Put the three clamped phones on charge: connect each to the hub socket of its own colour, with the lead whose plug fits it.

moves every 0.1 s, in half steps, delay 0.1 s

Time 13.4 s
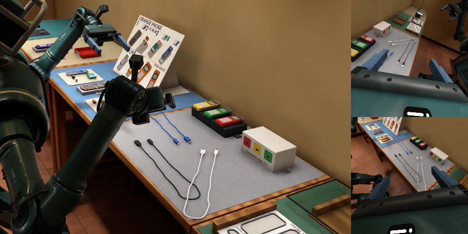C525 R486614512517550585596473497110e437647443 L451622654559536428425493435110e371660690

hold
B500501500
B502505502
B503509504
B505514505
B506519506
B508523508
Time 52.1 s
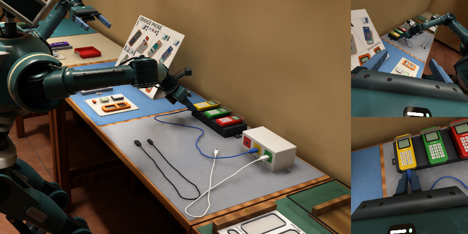C525 R521685675557575533550500413011e480619587 L426622734570536439436492423110e341660756

R496498499500500500519
hold
hold
hold
hold
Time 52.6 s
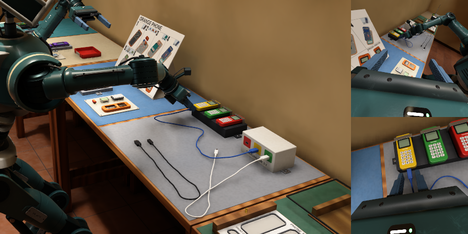C525 R521685675557575533550500413030e480618587 L426622734570536439436492423110e341660756

hold
R495490494
R484468485
R482458463500494500500
R492466433500484500500
R505482410499476502500e481492388
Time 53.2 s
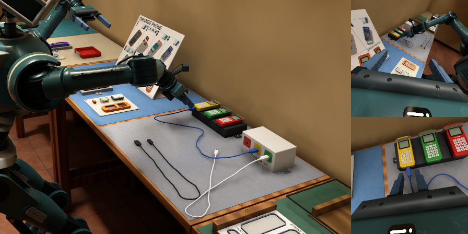C525 R518678670557575535553500415030e479615575 L426622734570536438436492423110e341660756

R517494401499470502500e471504379
R522502398500466500500e463512385
R523504394500464500500
R522502398500466500500
R522504398500466500500
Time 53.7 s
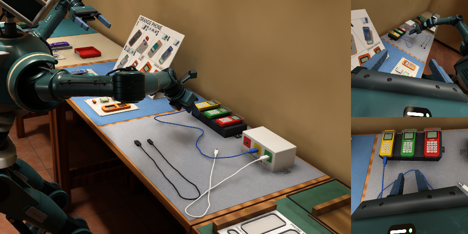C525 R523676642544574551575500434030e468619545 L426622734570536438436492423110e341660756

R521504400500466500500
R520504397500464500500
R520504397500464500500
R520504395500464500500
R522508402500464500500
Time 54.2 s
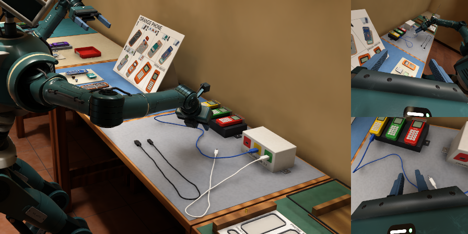C525 R529677614527573563592500460030e458627531 L426622734570536438436492423110e341660756

R529520415500468500500
R534528433500474500500
R532530455501484498500
R524524476
R512514489
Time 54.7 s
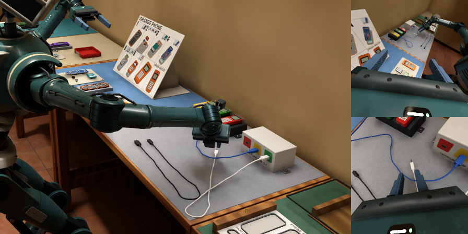C525 R537683596513572568598500481030e461629534 L426622734570536439436492423110e341660756

hold
hold
R504510516
R506520531
R507528542
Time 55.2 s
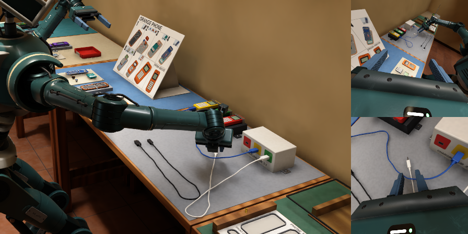C525 R539685597513572568598500481030e463629536 L426622734570536439436493423110e341660756

R507528540500498500500
R508528536
R506526529
R503522520
R502516513
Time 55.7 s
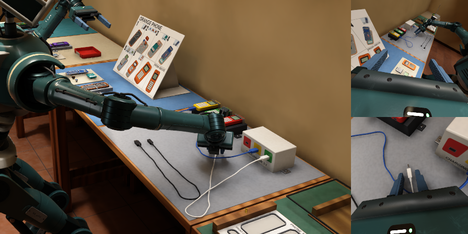C525 R540693607512572568598500482030e467631542 L426622734570536439436492423110e341660756

hold
hold
hold
R501502502500500500470
hold
hold
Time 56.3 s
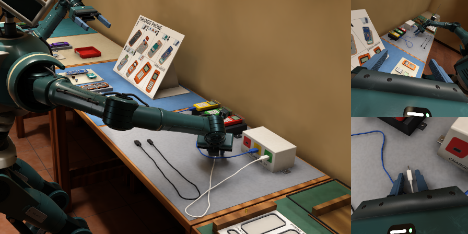C525 R540694608512572568598500482022e468632542 L426622734570536439436493423110e341660756

hold
R500502500
hold
R497490503
R495468509500502500500
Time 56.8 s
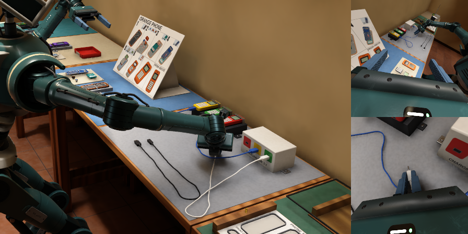C525 R540694608512572568598500482011e468631542 L426622734570536439436492423110e341660756

R492446519500508500500
R486436527500520500500
R481444538500528500500
R475460551500534500500
R469476562500536500500e492472493
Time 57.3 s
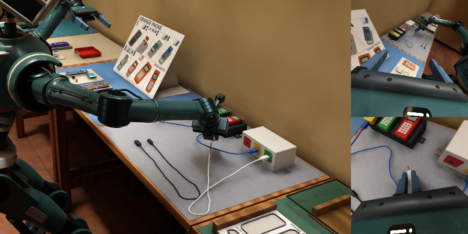C525 R536680615523573565594500467011e463626537 L426622734570536439436493423110e341660756

R466490565501536498500e499478502
R466496565502536499500e509486513
R467500563502534501500e517494522
R467498563502534501500e523492534
R464500565500536500500e529488544
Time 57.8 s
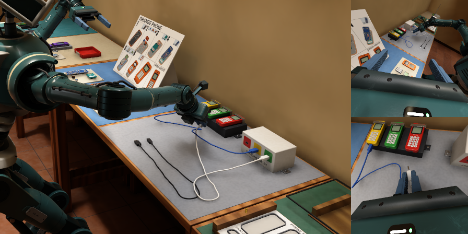C525 R528678631541573555581500441011e465622539 L426622734570536438436492423110e341660756

R468498566501538498500
R472500567502538499500
R486508563502534499500
R507520556502528499500
R523528544502518501500
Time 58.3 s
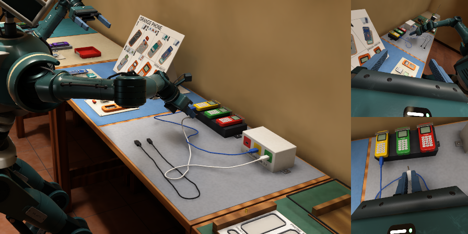C525 R520680650557572538556500417011e476620559 L426622734570536439436492423110e341660756

R529526529500508500500
R523518515
R511506505
hold
hold
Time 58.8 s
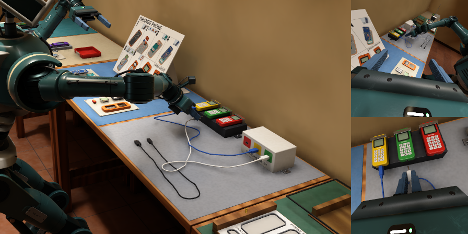C525 R525685655560572535551500414011e478622566 L426622734570536439436493423110e341660756

hold
R509500505500502500500e502492509
R518500509
R518500509500502500500
R515500506
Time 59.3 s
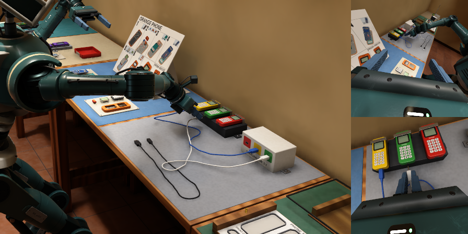C525 R528685657560572534550500413011e479621568 L426622734570536439436492423110e341660756

R511500505
R510500507
hold
hold
hold
R511500505
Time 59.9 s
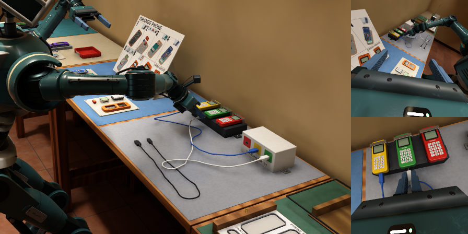C525 R530685658560573534550500413011e479622570 L426622734570536439436493423110e341660756

R518500509
R522500511
R522500511
R522500511
hold
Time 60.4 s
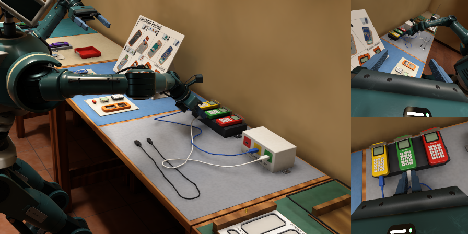C525 R532685659559573534550500413011e479622572 L426622734570536439436493423110e341660756

hold
R508500502
R501500498
R499500498
hold
hold
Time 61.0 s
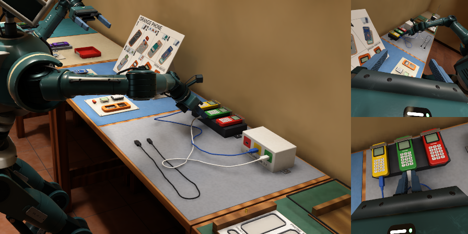C525 R532685659560572535550500413011e479622571 L426622734570536439436492423110e341660756

R498500499500500500519
hold
hold
hold
hold
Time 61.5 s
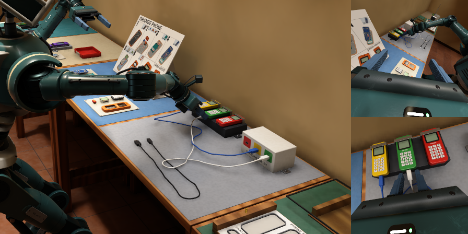C525 R531685659560572534550500413030e479622571 L426622734570536439436492423110e341660756

hold
R493488496
R481470488
R469460476500492500500e487478459
R460466465498478501500e479478438
R459480461498468501500
